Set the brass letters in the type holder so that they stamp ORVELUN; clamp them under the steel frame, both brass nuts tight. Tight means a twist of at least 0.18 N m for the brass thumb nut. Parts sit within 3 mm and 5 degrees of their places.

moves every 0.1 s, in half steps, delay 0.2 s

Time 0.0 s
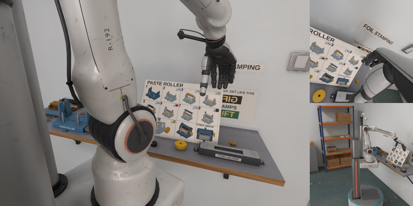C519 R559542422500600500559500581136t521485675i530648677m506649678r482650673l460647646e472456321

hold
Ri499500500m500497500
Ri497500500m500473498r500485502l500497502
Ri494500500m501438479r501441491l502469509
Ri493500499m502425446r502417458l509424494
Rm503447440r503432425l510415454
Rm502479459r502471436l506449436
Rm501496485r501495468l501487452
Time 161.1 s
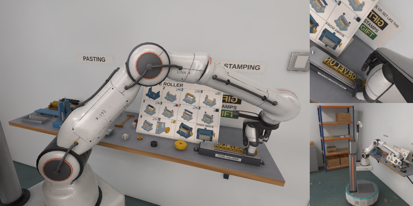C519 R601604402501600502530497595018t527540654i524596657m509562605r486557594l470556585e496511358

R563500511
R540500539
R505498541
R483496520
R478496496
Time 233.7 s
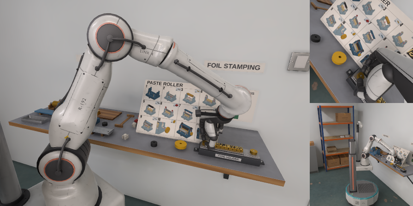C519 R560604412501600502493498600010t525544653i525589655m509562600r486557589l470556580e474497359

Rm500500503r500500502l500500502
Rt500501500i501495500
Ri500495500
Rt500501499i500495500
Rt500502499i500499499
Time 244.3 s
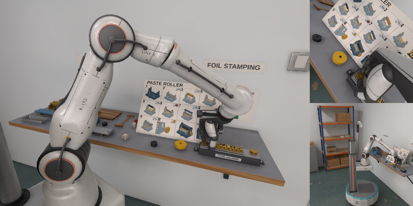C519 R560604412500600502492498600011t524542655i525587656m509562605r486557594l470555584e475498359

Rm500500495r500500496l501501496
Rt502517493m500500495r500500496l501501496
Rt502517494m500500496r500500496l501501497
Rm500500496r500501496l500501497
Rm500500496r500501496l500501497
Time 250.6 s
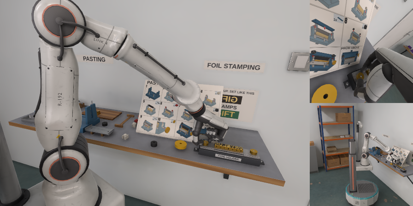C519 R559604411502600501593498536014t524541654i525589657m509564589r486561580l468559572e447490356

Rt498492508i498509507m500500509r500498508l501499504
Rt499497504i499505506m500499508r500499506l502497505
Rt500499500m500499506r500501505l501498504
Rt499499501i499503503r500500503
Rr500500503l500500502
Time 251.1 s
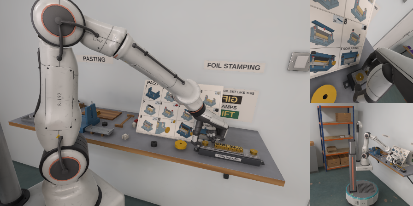C519 R560603411503600502593497536034t521527663i522604663m509562603r486557590l470555581e446490355

Rt500499500i499504502m500500501l500501502
R499506499i499505502
hold
R499504501497504503500i499505502
R499494501i499505501
R499474501
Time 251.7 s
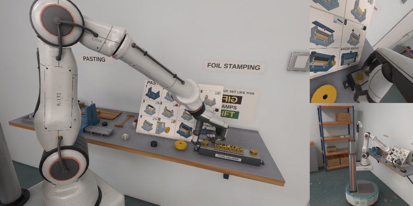C519 R560602411503600502593497536035t521527663i522605665m509561605r486557594l470555584e446490355

R503456497500498500500i500501500
R510448494500494500500i500498499
R516450488500488503500i501497499
R525456483500482503500
R534462478500478500500
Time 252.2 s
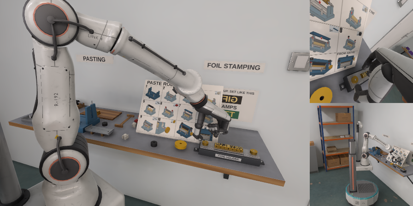C519 R561592410502600501592498539036t521527663i521607665m509561605r486557594l470555585e443490354

R540464475500476500500
R544460471500472500500
R549456467500468500500
R550454466500466500500
R553452466500466500500
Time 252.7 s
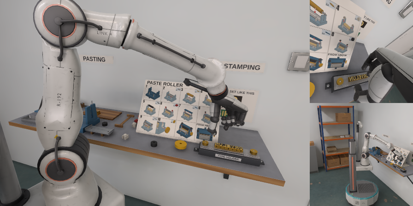C519 R573581403501600501579499561036t521527663i522606665m509561605r486557594l470555585e451490355

R546460470500470500500
R532472479501480499500
R518482487500488500500
hold
hold
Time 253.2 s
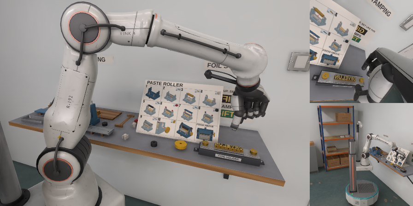C519 R583572397501600502564498577036t521527663i522606665m509561605r486557594l470555585e463493355

hold
hold
hold
hold
hold
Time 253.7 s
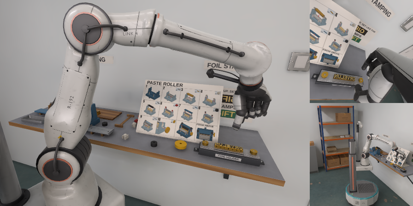C519 R584572396501600501563499578036t521527663i522606665m509561605r486557594l470555585e464493355

hold
hold
hold
hold
hold
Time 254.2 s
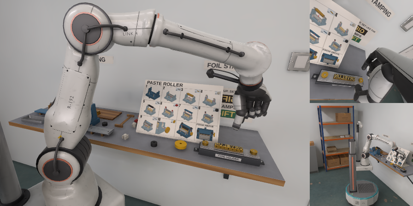C519 R584572396501600501563499578036t521527663i522606665m509561605r486557594l470555585e464493355

done
